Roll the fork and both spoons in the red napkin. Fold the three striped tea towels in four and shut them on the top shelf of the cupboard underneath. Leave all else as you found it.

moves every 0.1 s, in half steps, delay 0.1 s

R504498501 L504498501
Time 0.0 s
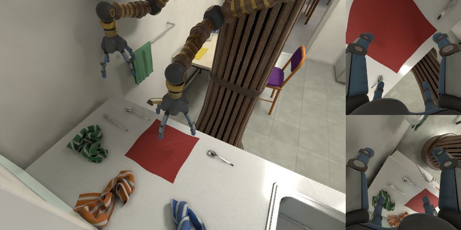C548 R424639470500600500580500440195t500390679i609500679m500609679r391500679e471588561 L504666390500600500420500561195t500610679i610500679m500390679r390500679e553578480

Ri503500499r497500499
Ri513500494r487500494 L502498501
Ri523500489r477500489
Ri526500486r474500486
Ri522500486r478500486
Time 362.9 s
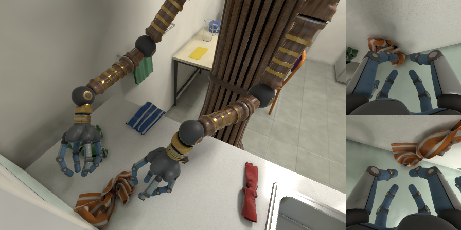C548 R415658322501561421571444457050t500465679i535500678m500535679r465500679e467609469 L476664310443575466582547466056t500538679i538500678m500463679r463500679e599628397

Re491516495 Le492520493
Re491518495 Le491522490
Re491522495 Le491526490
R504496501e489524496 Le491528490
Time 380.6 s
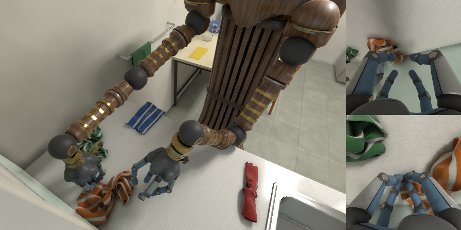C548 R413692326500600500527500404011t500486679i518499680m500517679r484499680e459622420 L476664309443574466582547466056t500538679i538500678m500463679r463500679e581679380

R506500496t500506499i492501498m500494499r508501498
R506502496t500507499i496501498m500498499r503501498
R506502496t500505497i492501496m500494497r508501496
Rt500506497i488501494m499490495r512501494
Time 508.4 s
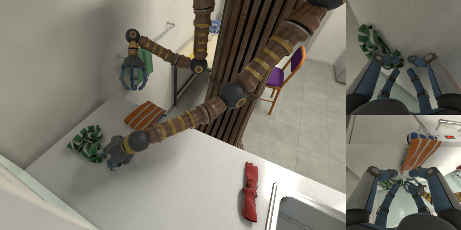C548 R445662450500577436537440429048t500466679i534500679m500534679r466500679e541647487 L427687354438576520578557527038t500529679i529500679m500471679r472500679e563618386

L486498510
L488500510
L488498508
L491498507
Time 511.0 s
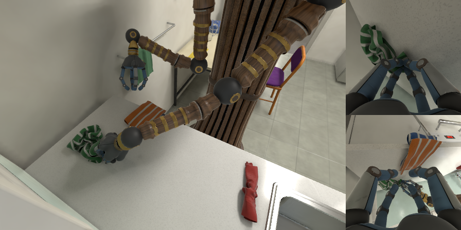C548 R445662450500577436537440429048t500466679i534500679m500534679r466500679e541647487 L419688358437575520577557527009t500513679i513500680m500484679r487500680e557613387

L501498503t500493499i491500500m500507499r509500500
Lt500493499i490500500m500508499r510501500
Lt500491499i490500498m501510498
Lt500490498m501512498
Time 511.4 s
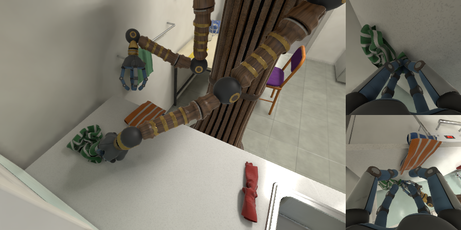C548 R445662450500577436537440429048t500466679i534500679m500534679r466500679e541647487 L419688359437575520578557527007t500511682i511500683m499485682r490499684e556612387

Lm501513497r507501497
Lt500488494i486500493m501513492r512501494
Lt500485493i481500491m501518489r518501492
Lt500485492r518501491
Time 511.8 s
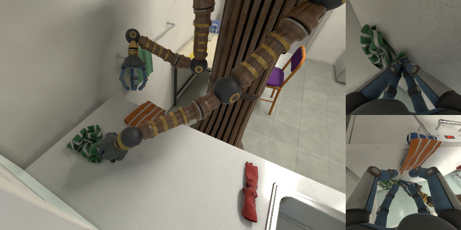C548 R445662450500577436537440429048t500466679i534500679m500534679r466500679e541647487 L419688359437575520577557527005t500510684i512500684m499486685r490499684e556612387

Li481500491
Lm501518490
Lt500486493
hold
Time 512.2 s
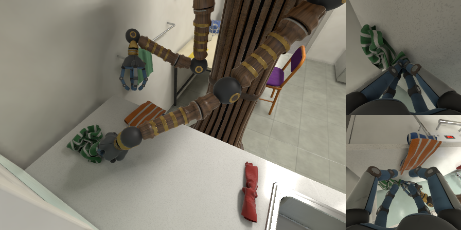C548 R445662450500577436537440429048t500466679i534500679m500534679r466500679e541647487 L419688359437575520577557527004t500509683i510499684m498486683r491498683e556612387

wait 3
L504492500t500482490i476501487m502524485r524502487
L507488498t500476487i468501482m502532480r532502482
L512484496i467501481m502532480r532502481
L515480495m501532480r532502481
L515478493
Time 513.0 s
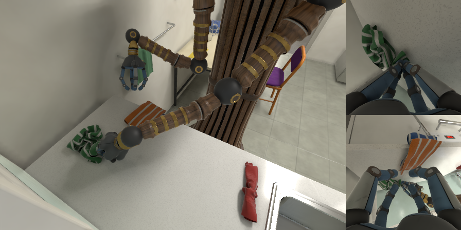C548 R445662450500577436537440429048t500466679i534500679m500534679r466500679e541647487 L420686358438576520578557527003t500508683i509499683m498486683r491498683e558614387

L517478494
L517480494
L515480493
L515480493
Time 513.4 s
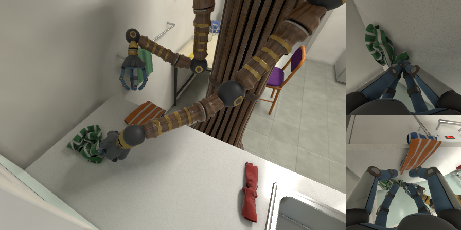C548 R445662450500577436537440429048t500466679i534500679m500534679r466500679e541647487 L423682357437575520577557527003t500508683i509498683m498486683r491498683e561617387

L515480493
L515482495
L512484496
L510488497
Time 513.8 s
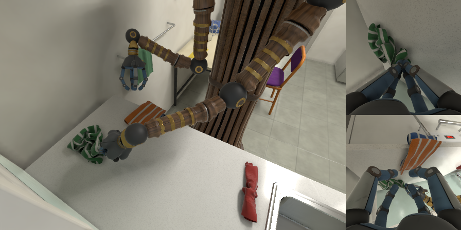C548 R445662450500577436537440429048t500466679i534500679m500534679r466500679e541647487 L426678355437575520577557527003t500508683i509498683m498486683r491498683e564619387

L507490498
hold
hold
hold
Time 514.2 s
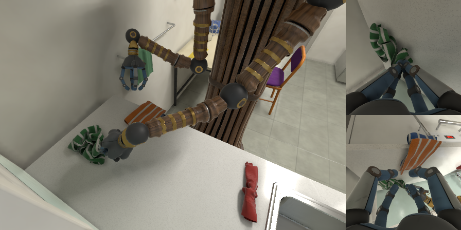C548 R445662450500577436537440429048t500466679i534500679m500534679r466500679e541647487 L427677354437575520577557527003t500508683i509498683m498486683r491498683e565619387

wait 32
R500496496t500499500i501500500m500501500r499500500 L510490497498500499500
R495494490502502501500t500494500i506500500m500506500r495500500 L515484493496500499500
R490492481 L524476488494500500500e509508505
R488492476503502503500 L529470485494498500500
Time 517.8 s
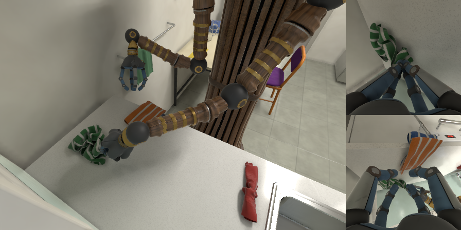C548 R444662449500577436537441429049t500466679i534500679m500534679r465500679e540647487 L427676354438576519578557527003t500508683i509498683m498486683r491498683e566620387

R486492475505502504500r498500500 L532466484493498497500
R486490475 L532468484493498497500
R484490475503504503500 L530468484492500499500
R483490477503504503500 L529470485493500497500
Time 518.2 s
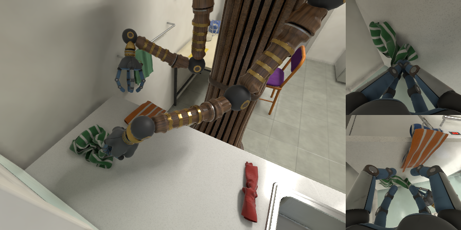C548 R441660444498579438537443426060t500460679i540500679m500540679r461500679e537647489 L433670351439578514578557525003t500508683i509498683m498486683r491498683e570624388

R486490475504502501500 L531470486493498497500
R486490475503502503500 L532468484493498497500
R486490475503504503500 L532468484493500497500
R488490476503504503500 L530468484492500499500
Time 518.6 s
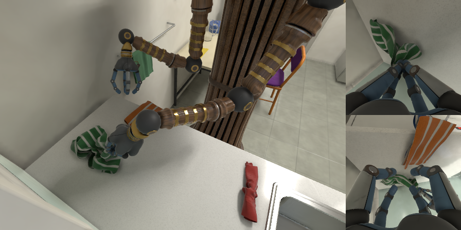C548 R436659438495580441536446424060t500460679i540500679m500540679r461500679e533647491 L440663346440580508579557522003t500508683i509499683m498486683r491498683e574626389

R486490475503504503500 L530468484492498499500
R487490473504504501500 L532468484494498498500
R491490473504506500500 L532472484494498498500
R491490473504508500500 L535478481493498497500
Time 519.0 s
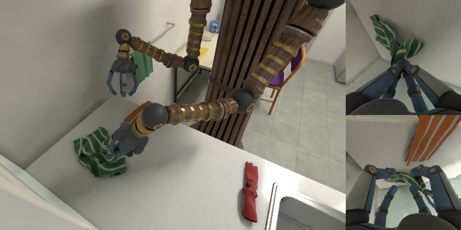C548 R432657432492582443534449421060t500460679i540500679m500540679r461500679e528647492 L447656343441581503579558519003t500508683i509499683m499486683r491498683e577628388

R492492471504508501500 L536478479493498497500
R492490471504508501500 L536476479493498497500
R492490471504508500500 L535476481493498497500
R491492473504508500500 L535476481494498498500
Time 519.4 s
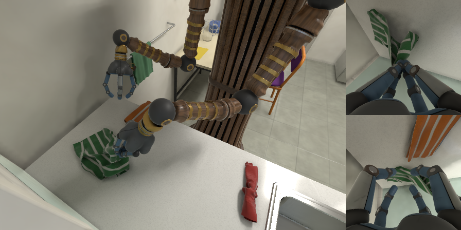C548 R430656426489584447530452418060t500460679i540500679m500540679r461500679e523647493 L454651338442582498580557517003t500508683i509499683m499486683r491498683e580629388

R491490473504508500500 L536476479494498498500
R492490471504508500500 L536478479493498497500
R492490471504508500500e462496511 L535478481493498497500
R492492471504508500500 L535476481493498497500
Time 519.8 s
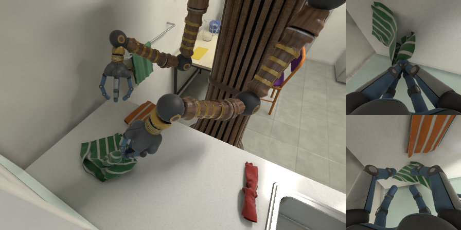C548 R427654420487586451524455414060t500460679i540500679m500540679r461500679e517646494 L461646334444582493581556516003t500508683i509499683m499486683r492498683e582631388

R491492473504508500500 L536476479493498497500
R494490470504504501500 L535476481494498500500
R496490471504504501500 L536480479494498500500
R496492471504502501500 L538484478493498497500
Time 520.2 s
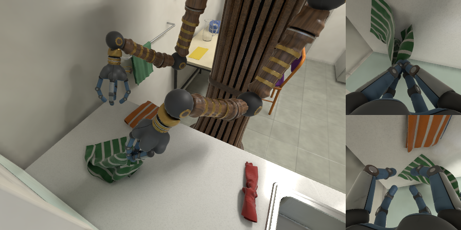C548 R425653414485588455519458411060t500460679i540500679m500540679r461500679e509645495 L468642329445583487581556514003t500508683i509499683m499486683r492498683e585632388

R496494471503502503500 L538486478493498497500
R496492471505502504500 L538486480494498498500
R497492469506502502500 L539486481494496498500
R495494468504502501500 L540486479493496497500
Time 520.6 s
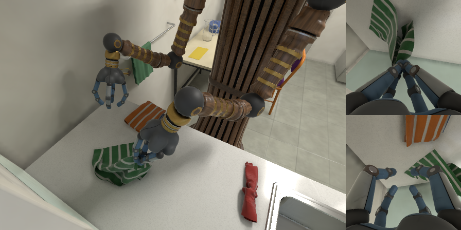C548 R423652408483589458518461410060t500460679i540500679m500540679r461500679e502643495 L475639325447583483582556512003t500508683i509499683m499486683r492498683e588633387

R497494469504502501500 L540486479493498497500
R496492471503502503500 L538486480494498498500
R497492473503500503500 L535488481494496498500
R500494478504500501500 L529490485494498498500
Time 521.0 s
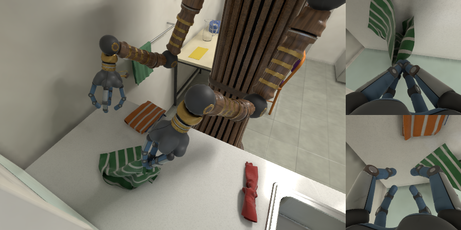C548 R421651400481591462517465408060t500460679i540500679m500540679r461500679e495641493 L484636320449583477583555511003t500508683i509499683m499486683r492498683e591635387

R499494485 L523492491496498499500
R499496491 L515494493
R501496496
hold
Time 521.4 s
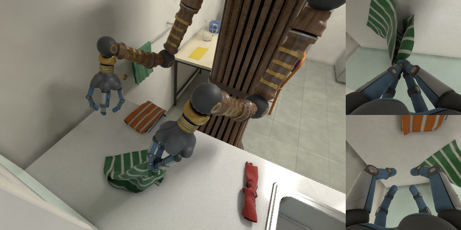C548 R421650397481591464517467407060t500460679i540500679m500540679r461500679e491639492 L488634317450583474583554511003t500508683i509499683m499486683r492498683e592635388

L504498500
hold
hold
L504498501
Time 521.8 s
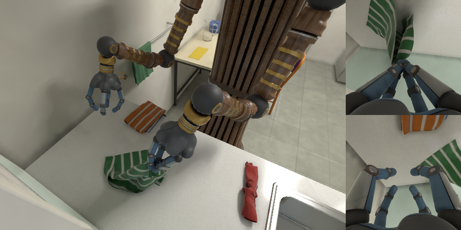C548 R421650397481591463517466407060t500460679i540500679m500540679r461500679e491639492 L489634317450583474583554511003t500508683i509499683m499486683r492498683e592635387

hold
hold
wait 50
R514502497503506499500t500498500i502500500m500502500r498500500 L504500500
R529508492504510495500t500495500i505500500m500505500r495500500
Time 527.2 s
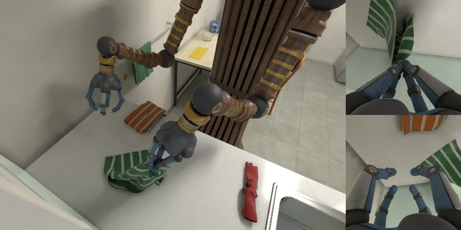C548 R421650397481591464516467407060t500460679i540500679m500540679r461500679e491639492 L489634317450583474583554511003t500508683i509499683m499486683r492498683e592635387

R544514487505516491500r495500500e502500490 L505502498
R554516482508520490500 L506502496
R557518481509520488500 L506502496
R558518482509520488500 L505502498
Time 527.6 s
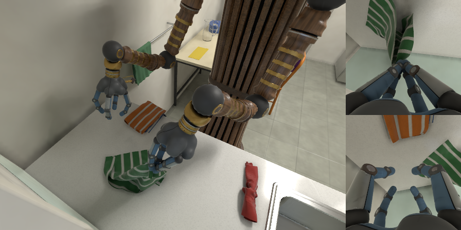C548 R430654394482594471502471404069t500455679i545500679m500544679r456500679e493640490 L489635316450583474583554511003t500508683i509499683m499486683r492498683e593635388

R558520483509522488500 L505504498
R558520482507522488500 L505504498
R557518481507522488500 L505502498
R555518480509520488500 L505502498
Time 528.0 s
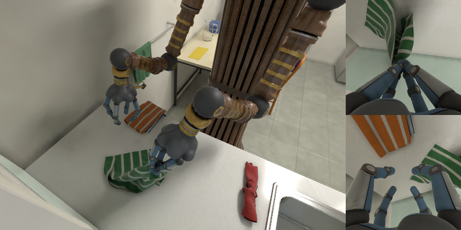C548 R441658390486597478486476404070t500455679i545500679m500545679r456500679e495640485 L490636315450583474583554511003t500508683i509499683m499486683r492498683e593635388

R553520479509518488500 L505502498
R552522477508518490500 L503504497
R552524477507518492500 L503504497
R552524475507516494500 L505504498
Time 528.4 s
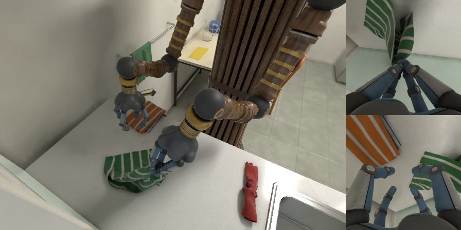C548 R454664385492599487468485406070t500455679i545500679m500545679r456500679e496640481 L490637314450583474583554511003t500508683i509499683m499486683r492498683e594636388

R550524474506516496500 L505502498
R549524474507516494500e494494481 L504502500
R550524474507514494500e491494479 L503504499
R549524474507514494500 L503504499
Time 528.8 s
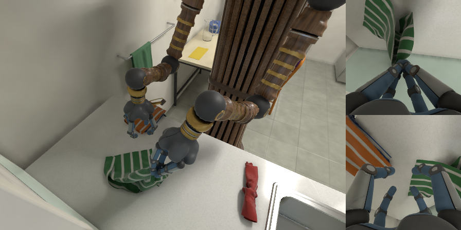C548 R464669380495600493456492411070t500455679i545500679m500545679r456500679e498640477 L491638314450583474583554511003t500508683i509499683m499486683r492498683e594636388

R550526474505516493500 L503502497
R549524474505516493500 L505502498
R542530473504512495500 L504504500
R532534473503508497500 L504504500
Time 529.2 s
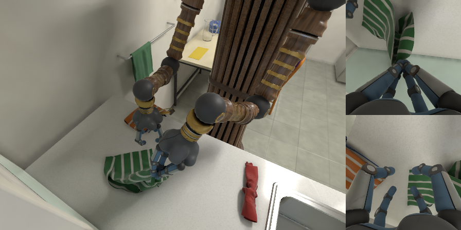C548 R475675374499600498446498416070t500455679i545500679m500545679r456500679e498639472 L491639313450583474583554511003t500508683i509499683m499486683r492498683e594636388

R519536477 L502502501
R512534481 L502502501
R508526486
R503516493 L502500501
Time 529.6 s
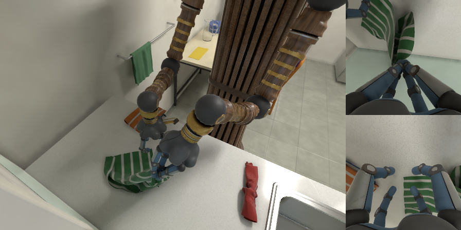C548 R479684369500600500444500417070t500455679i545500679m500545679r456500679e498638468 L491641313450583474583554511003t500508683i509499683m499486683r492498683e595636388

R501506496
R502502501
hold
hold
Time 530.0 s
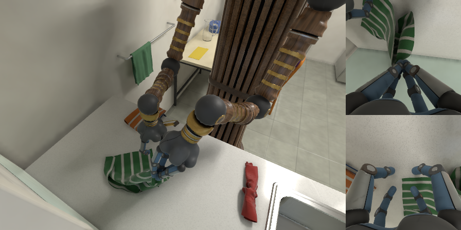C548 R479685368500600500444500417070t500455679i545500679m500545679r456500679e498638468 L491641312450583474583554511003t500508683i509499683m499486683r492498683e595636388

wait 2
L501498503
R501498503 L499498502
hold
L501498503
R501500503
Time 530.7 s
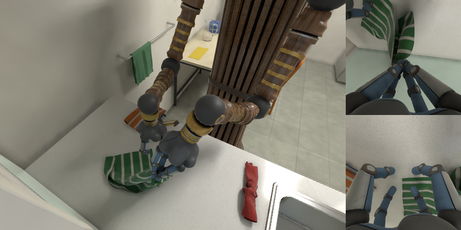C548 R479685368500600500444500417070t500455679i545500679m500545679r456500679e499638468 L491641313450583474583554511003t500508683i509499683m499486683r492498683e595636388

hold
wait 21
R502502501
R502506501
R501512503
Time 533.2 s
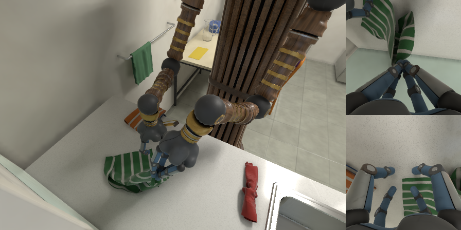C548 R479686368500600500444500417070t500455679i545500679m500545679r456500679e499638468 L491641313450583474583554511003t500508683i509499683m499486683r492498683e595636388

R503516503
R504516501
R504516501
R502514501
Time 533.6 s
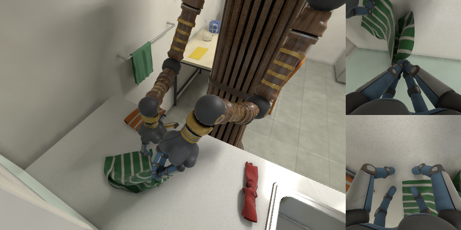C548 R479689368500600500444500417070t500455679i545500679m500545679r456500679e500639469 L491641313450583474583554511003t500508683i509499683m499486683r492498683e595636388

R502512501
R501508503
R503504503
hold
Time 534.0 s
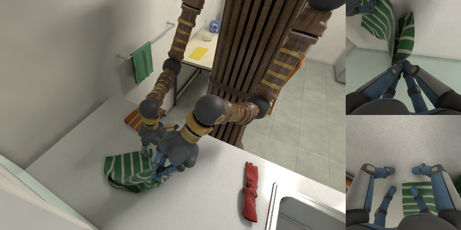C548 R479692368500600499444499417069t500455679i545500679m500544679r456500679e500639469 L491641313450583474583554511003t500508683i509499683m499486683r492498683e595636388

hold
hold
R500502500t500501500i499500500r501500500
R499502497t500505500i495500500m500496500r505500500
R497500497
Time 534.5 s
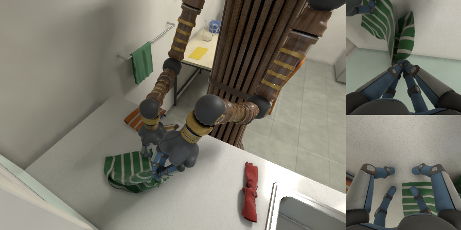C548 R479692368500600499444499417069t500456679i544500679m500544678r456500679e500639469 L491641313450583474583554511003t500508683i509499683m499486683r492498683e595636388

R498500495t500505500i495500500m500496501r505500500
R500500496t500505500i495500500m500496501r505500500
R499500497t500505500i495500500m500496501r505500500
R499500497t500505500i495500500m500496500r505500500
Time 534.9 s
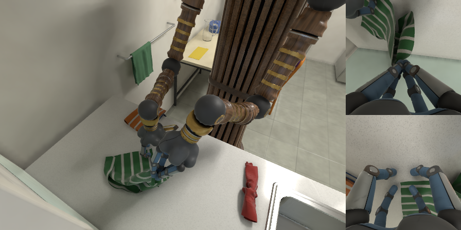C548 R478692367500600499444499417056t500463679i538500679m500538679r462500679e499639468 L491641313450583474583554511003t500508683i509499683m499486683r492498683e595636388

R499500497t500505500i495500500m500495500r505500500
R499500497t500505500i495500500m500495500r505500500
R499500497t500505500i495500500r505500500
R497500497t500505500i495500500m500496501r505500500
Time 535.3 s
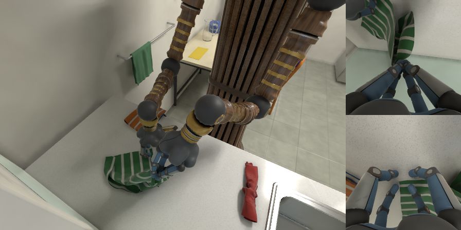C548 R478692366500600499444499417044t500469679i533500679m500532678r468500679e499638467 L491641313450583474583554511003t500508683i509499683m499486683r492498683e595636388

R497500497t500505500i495500500m500496501r505500500
R498500495t500505500i495500500m500496501r505500500
R497500497t500505500i495500500m500496500r506500500
R497500497t500505500i495500500m501495500r506500500
